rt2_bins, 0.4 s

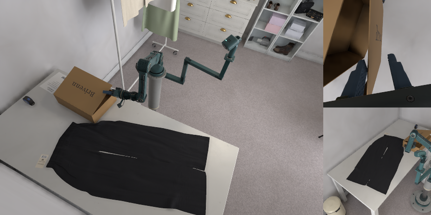R 403 -204 937, 17 -97 -20, 56 -7 82, 36. Camera 1076 474 2021, -56 -20 -81, -43 90 7

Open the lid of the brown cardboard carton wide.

0 183 125 165 104 205 150 153
